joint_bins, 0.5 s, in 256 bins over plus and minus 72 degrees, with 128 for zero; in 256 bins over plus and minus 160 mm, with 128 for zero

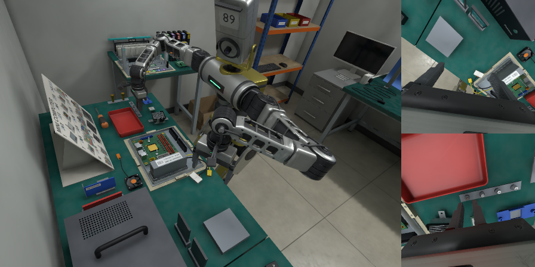R joints 93 78 -106 122 -97 79 45, 343 -323 51, -1 0 -100, 1 -100 0, 20. L joints 107 78 -87 120 103 -105 74, 340 331 220, 1 0 -100, 50 -87 0, 106. Torso joints 370. Base. Camera 677 675 777, -47 -60 -64, -84 52 13

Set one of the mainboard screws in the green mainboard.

121 126 125 125 122 119 130 47 128 128 128 128 128 128 128 245 128 128 128 128
